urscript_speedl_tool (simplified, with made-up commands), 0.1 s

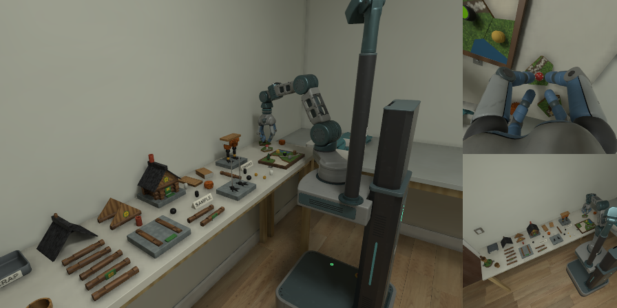R 200 485 1616, 0 100 0, -47 0 88, 34, tips 0 -26 157, 27 0 157, 0 27 157, -27 0 157. Base. Camera 562, -1 34 94, 100 4 0

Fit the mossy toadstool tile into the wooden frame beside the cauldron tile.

speedl(in_tool([-0.004, -0.002, 0.085, 0.00, 0.00, 0.00]), a=5)
rq_move(201)
set_thumb([0.000, 0.000, 0.000])
set_index([0.000, 0.000, 0.000])
set_middle([0.000, 0.000, 0.000])
set_ring([0.000, 0.000, 0.000])
set_base([0.000, 0.000, 0.00])
